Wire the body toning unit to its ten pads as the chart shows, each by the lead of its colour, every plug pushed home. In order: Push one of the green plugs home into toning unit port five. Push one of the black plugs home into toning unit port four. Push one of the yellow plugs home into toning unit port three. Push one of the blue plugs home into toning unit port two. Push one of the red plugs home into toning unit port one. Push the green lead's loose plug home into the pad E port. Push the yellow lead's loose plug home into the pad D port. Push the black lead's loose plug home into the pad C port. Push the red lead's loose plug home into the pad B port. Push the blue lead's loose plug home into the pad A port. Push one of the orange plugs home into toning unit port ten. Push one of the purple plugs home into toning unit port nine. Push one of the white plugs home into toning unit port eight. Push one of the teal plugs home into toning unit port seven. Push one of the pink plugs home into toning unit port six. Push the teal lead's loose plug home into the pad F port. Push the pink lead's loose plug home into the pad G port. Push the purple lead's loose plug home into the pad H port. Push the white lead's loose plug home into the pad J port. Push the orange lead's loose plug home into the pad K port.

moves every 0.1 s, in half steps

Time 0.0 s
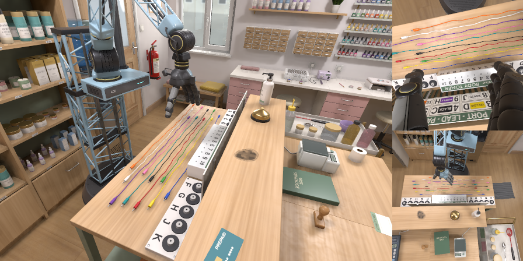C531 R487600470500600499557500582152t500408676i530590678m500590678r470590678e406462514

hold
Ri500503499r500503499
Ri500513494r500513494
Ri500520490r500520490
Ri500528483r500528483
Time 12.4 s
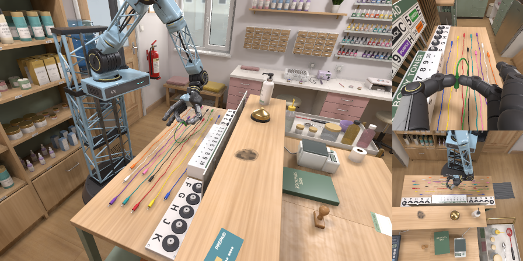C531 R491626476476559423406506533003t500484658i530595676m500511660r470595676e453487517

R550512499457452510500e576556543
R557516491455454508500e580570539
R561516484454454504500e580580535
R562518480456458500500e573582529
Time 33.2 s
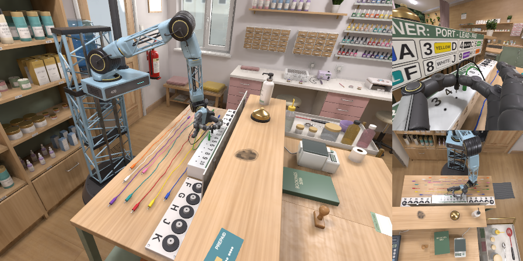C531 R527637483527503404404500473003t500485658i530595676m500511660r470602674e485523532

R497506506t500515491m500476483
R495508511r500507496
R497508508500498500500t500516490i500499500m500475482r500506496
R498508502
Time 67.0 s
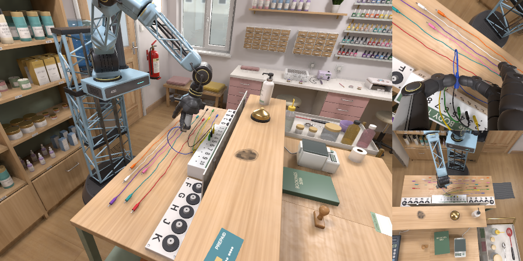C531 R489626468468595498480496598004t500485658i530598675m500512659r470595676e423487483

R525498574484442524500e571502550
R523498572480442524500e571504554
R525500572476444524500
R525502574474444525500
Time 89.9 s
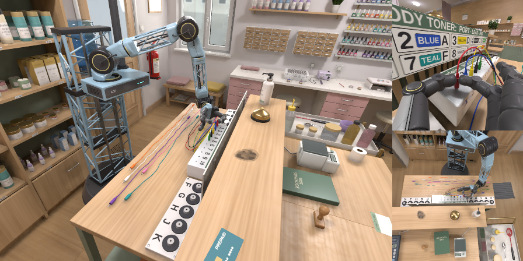C531 R537642510527503404404501473003t500486659i530595676m500512661r470602674e491530565

R498516504
R498520502
R498522502
R498518502e505514493
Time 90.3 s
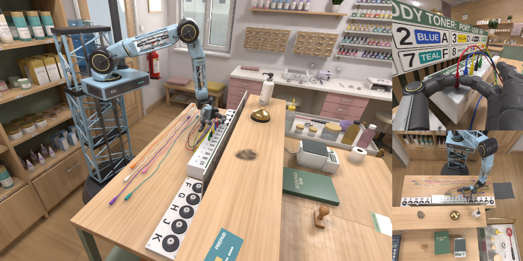C531 R537644510527502404404501473003t500486659i530595676m500512661r470602674e491532566

R498518502
R498520502
R498516502500498502500
R498512502
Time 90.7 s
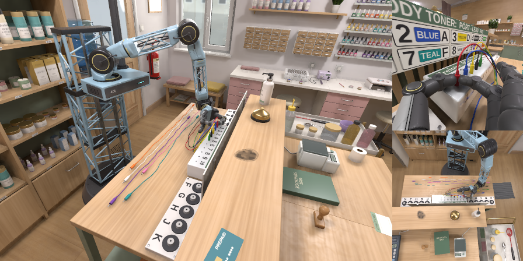C531 R537645510527502404404501473003t500485659i530595676m500512661r470602674e492533565

hold
hold
R498504502t500508495m500487492r500503498
R498498502t500499500m500499500r500501500
R498496502m500501500
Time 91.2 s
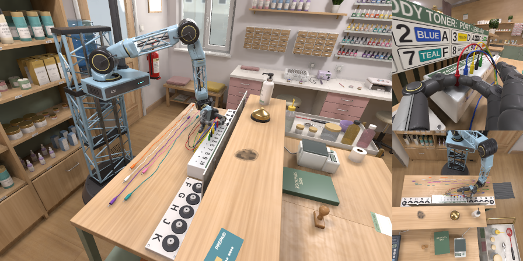C531 R537645510528503404404500472003t500485659i530595676m500512661r470601675e492532565

Rt500499500r500501499
R500498500t500499500m500502500
Rt500498500i500502499
Rt500495500i500507497m500505500r500506497
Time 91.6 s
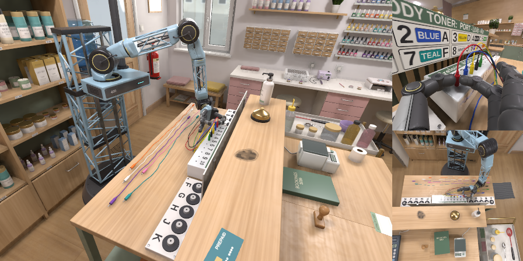C531 R537645511528503404404500472006t500484659i530595676m500513661r470602674e491532565

Rt500495499i500516492m500505499r500514491
Ri500517490r500514490
Ri500516489r500510493
R498500502i500514489m500501500r500505496
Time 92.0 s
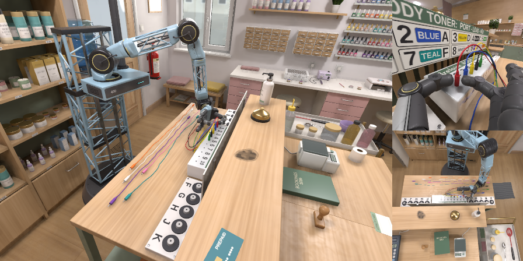C531 R537645511528503404404500472015t500479658i530611668m500518660r470614666e492532565

R497494508i500511492r500506495
R496488518
R493482531502502500500i500503498r500505496
R490474543504502502500i500501499r500505496
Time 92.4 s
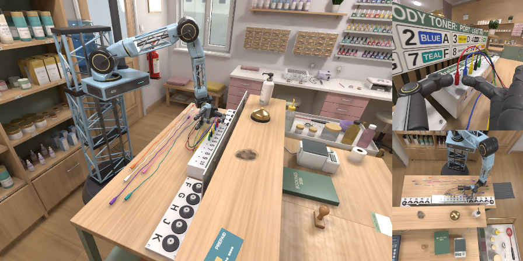C531 R536643514528503404404500472016t500479658i530624657m500518660r470617664e491530567

R492458567512506503500r500505496
R496444589522510504500r500505495e465424507
R501444600533516505500i500502498r500504496e459416494
R503456596541518506500t500502500m500499500
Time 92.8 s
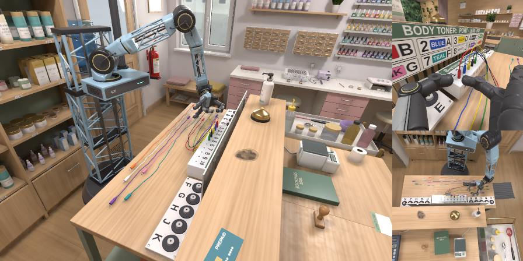C531 R535635528523514404403501477016t500479658i530622659m500518660r470621661e484516569

R506474586547520504500t500502499i500502498m500497499
R509486575548520501500t500501500m500499500
R508498568550520501500i500504497r500503497
R508502564550518499500
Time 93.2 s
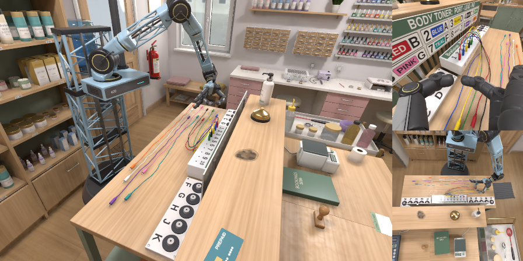C531 R535631548509549413400504492013t500480657i530622659m500517660r470620662e478505563

R508506562550518499500i500502498r500503497
R507508558550518499500i500501499r500503497
R509512555552520499500r500503497e488486435
R507514556552520497500r500503497e489492431
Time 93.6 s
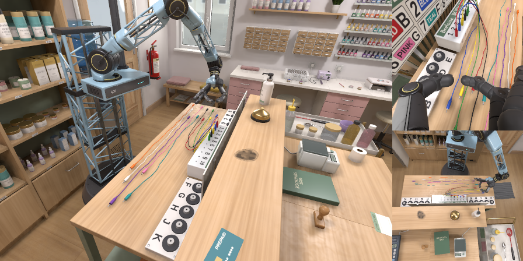C531 R537633561499575434400505507014t500480658i530625657m500517660r470617664e475500554

R507516556552518497500
R507520558552518497500r500505496
R508524562552518497500r500506495
R508530564550520497500r500505496
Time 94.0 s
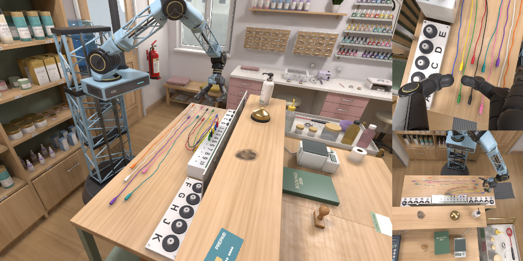C531 R538638574494593464402502521014t500480658i530625657m500517660r470618663e474501541

R509538571550520497500r500505496
R509548575546518498500r500505496
R507554572538514496500r500505496
R504552564526510496500
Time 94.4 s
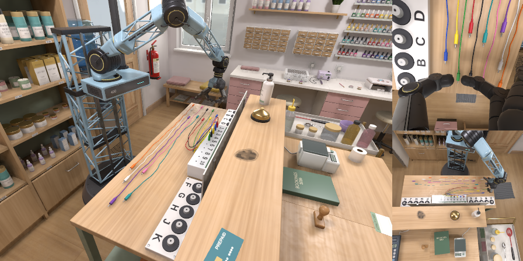C531 R539647590493600494406496533014t500480658i530625657m500517660r470623658e477508532

R503544548516508497500
R501534532510504497500
R502520516r500502498
hold
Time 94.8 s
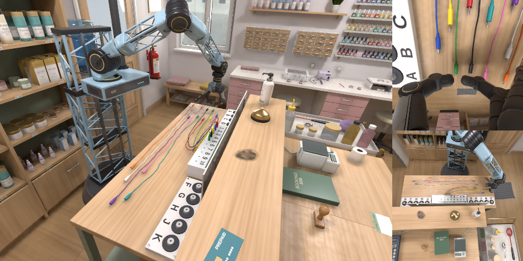C531 R540654598495600501407495536014t500480658i530625657m500517660r470623659e480513533

R500500502502500500500
Rr500503497
hold
hold
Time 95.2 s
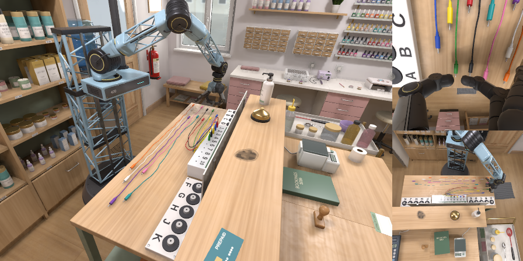C531 R540654598495600502407494536014t500480658i530625657m500517660r470623659e480513532

R497516494500502500500
R495534488
R495546488
R497544492
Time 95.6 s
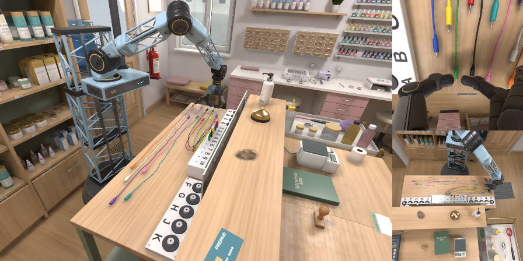C531 R539660596495600502407494536014t500480658i530625657m500517660r470623659e482516532

R498534496
R498520498
R498510498
hold
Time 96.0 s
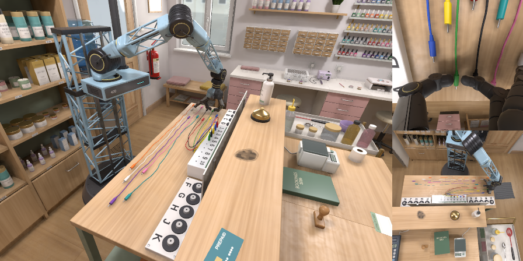C531 R539665596495600502407494536014t500480658i530625657m500517660r470622659e483519533

R500500500
hold
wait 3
R500504500
R500508500
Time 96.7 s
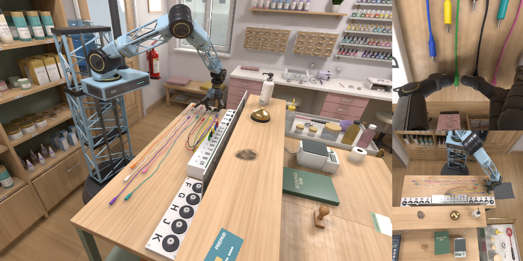C531 R539665596495600502407494536014t500480658i530625657m500517660r470622659e483519533

hold
R500502500t500502500m500499500r500502498
Rt500505500m500495500
hold
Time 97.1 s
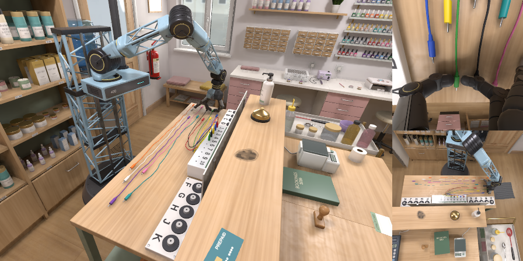C531 R539666596495600502407494536011t500482658i530625657m500516660r470622660e484520533

Rt500504500m500495500
Rt500504500m500495500
Rt500499500m500499500
R500502498t500501498i500498502m500496497r500502498
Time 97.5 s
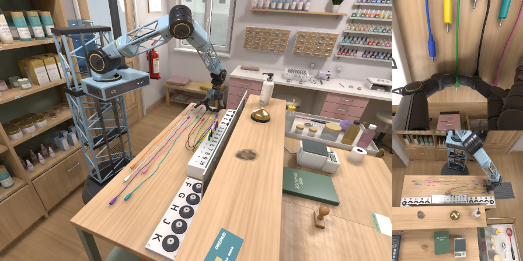C531 R539666596495600502407494536004t500485658i530625657m500512661r470621660e484520533

Rt500504496i500493506m500491494r500498501
Rt500507496m500489493r500494505
Ri500492506r500493505
Ri500492506m500488494r500494504
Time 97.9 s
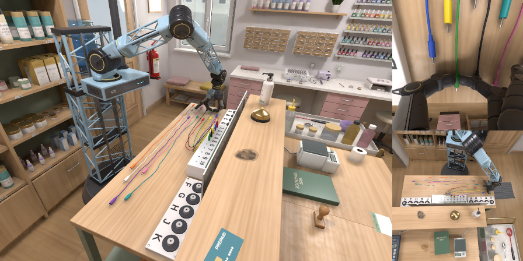C531 R539666596495600502407494536004t500484657i530619662m500512660r470615665e484520533

R498502500i500492506r500496503
Ri500492505r500499500
Ri500492505r500501499
Ri500492505
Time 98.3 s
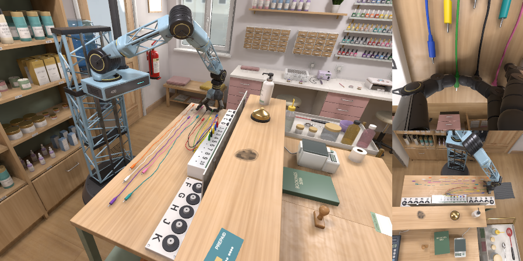C531 R539666596495600502407494536004t500484658i530609669m500512660r470608670e484520533

Ri500492505r500495503
Ri500492504
R500502500
R500502500498502498500
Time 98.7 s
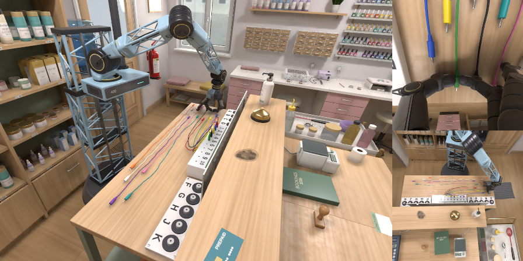C531 R539666596494600502407494536004t500484658i530602673m500512660r470605672e484520533

Rt500508496i500493503r500497502
R502502500500500498500
hold
Ri500494503m500487493r500499500
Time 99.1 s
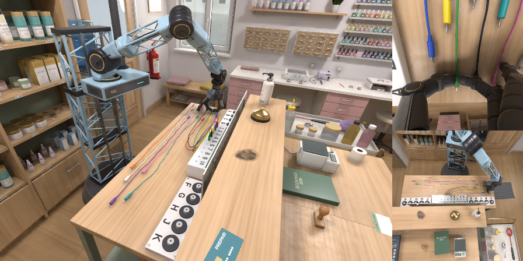C531 R539666596494600502407493537004t500484658i530600673m500512660r470604673e484520533

hold
hold
Rr500496502
Rr500495503
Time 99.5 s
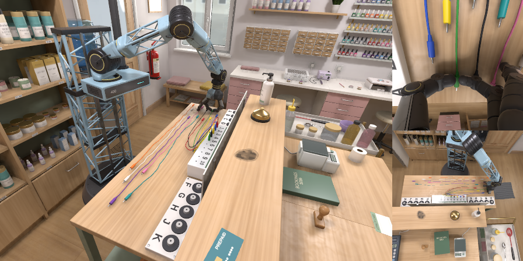C531 R539666596494600502407493537004t500484658i530600673m500512660r470603672e484520533

hold
hold
hold
R500490500
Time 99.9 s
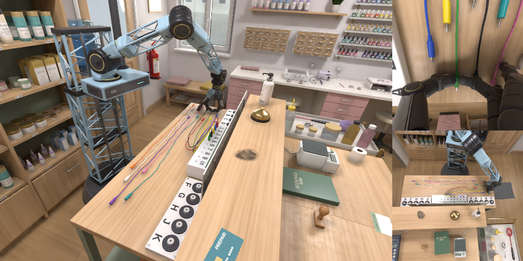C531 R539666596494600502407493537004t500484658i530600674m500512660r470602673e484520533

R500474496r500497501
R494448482494498499500
R485426465490496501500t500509495r500499500
R479412444482494504500r500497501
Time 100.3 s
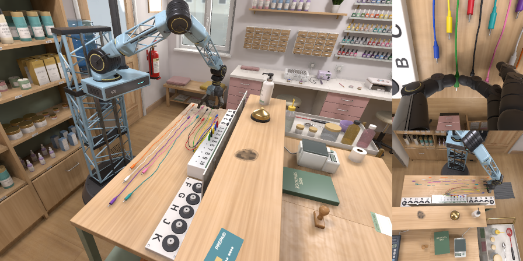C531 R538659593494600500407495536004t500484658i530595676m500512660r470599675e479512532

R475412426474492506500
R480428416465490509500r500496501
R486450413457488510500
R492470414453488510500
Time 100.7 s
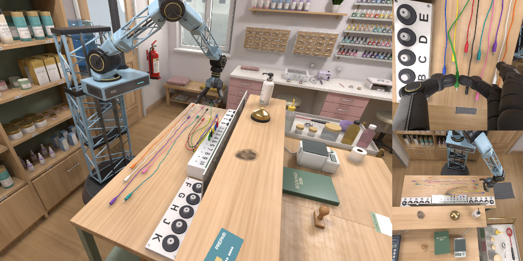C531 R533643578491598480405498531004t500485658i530595676m500512661r470595676e472500536

R496480418451488511500
R496488420451488509500
R499492422451488509500
R499496422450488507500e525526550
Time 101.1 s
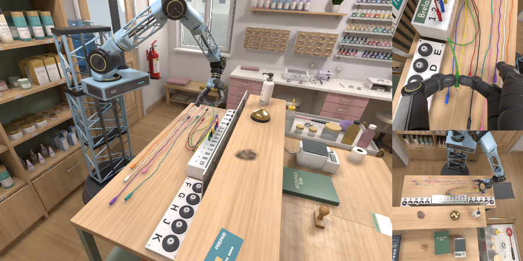C531 R532639558489583445402501522004t500485658i530595676m500512661r470594676e474501546

R501498422448488507500
R501500424448488507500
R505500425450486507500
R509502427450486507500
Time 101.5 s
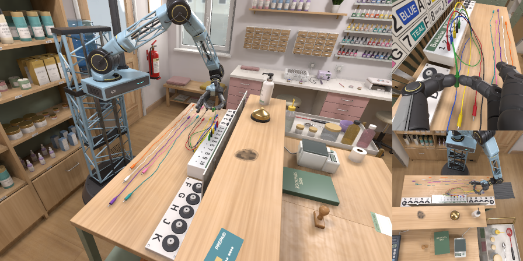C531 R533638541491559420401502513004t500485658i530595676m500512661r470594676e480507555

R516504430450486507500
R530508439452484505500
R545512448454482502500e538578541
R559518464460484500500
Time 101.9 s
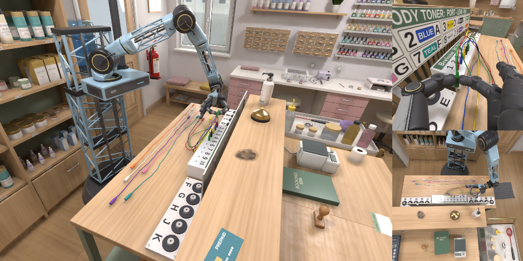C531 R539638527499531405400501502004t500485658i530595676m500512661r470594676e486520563

R569526481468484499500
R558528499478488498500
R537528509486492499500
R521524510
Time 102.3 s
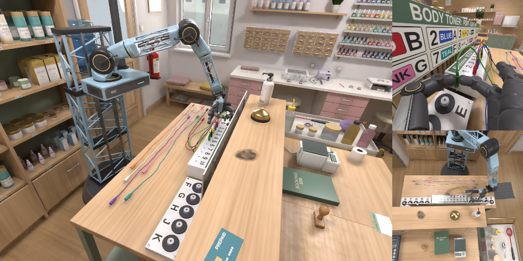C531 R551643526506514401400501495004t500485658i530595676m500512661r470594676e492535570

R511518511
R505510506
hold
hold
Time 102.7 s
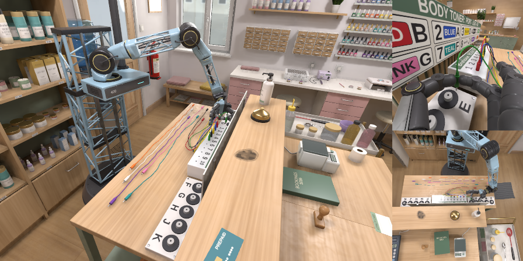C531 R552645527507513401400501493004t500485658i530595676m500512661r470594676e493538572

hold
hold
hold
hold
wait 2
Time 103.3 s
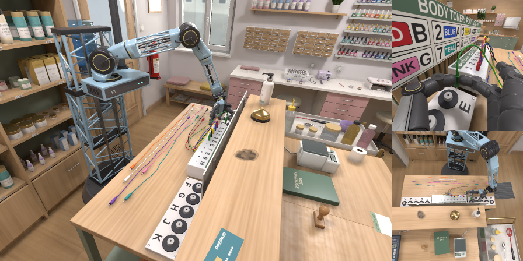C531 R552645527507514401400501493004t500485658i530595676m500512661r470594676e493538572

R506504499t500510494i500501500m500484490r500502500
R510508499t500515491i500502499m500477484r500503499
R512512501t500516490i500501500m500475482r500501500
R512510501i500499500
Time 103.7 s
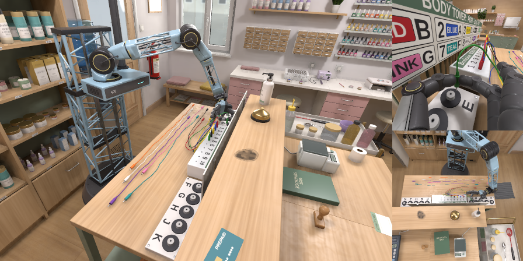C531 R554647527507514401400501493004t500485658i530596676m500512661r470596675e493540572

R512510501m500474482r500499501
R512510499500498502500
R514510499
R512510501
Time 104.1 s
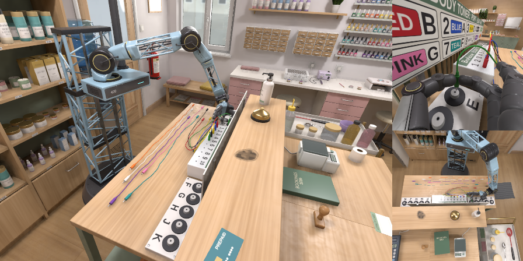C531 R557649527507514401400500493004t500485658i530595676m500512661r470595676e494543572

R508510499
R502510496
R499508494
R500508496
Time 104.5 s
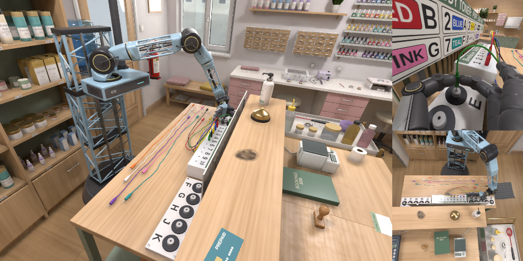C531 R558651527507514401400500493004t500485658i530595676m500512661r470595676e495545572

R500506498
R500504500
R498504504e501504494
R499504510
